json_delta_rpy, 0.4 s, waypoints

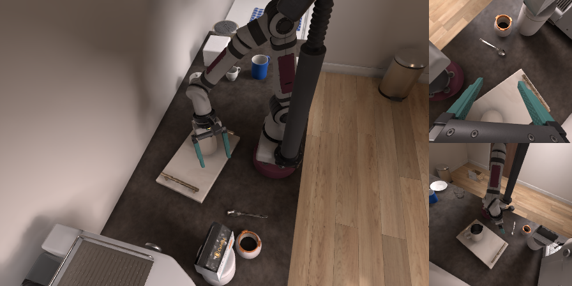R 185 161 175, -21 27 -94, 79 62 0, 80. Camera -11 640 928, 23 -57 -79, -96 -28 -7

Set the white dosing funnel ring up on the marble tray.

{"arm": {"position": {"x": -102.3, "y": 124.3, "z": -45.5}, "rotation": {"roll": 5.0, "pitch": 4.1, "yaw": -10.6}}}
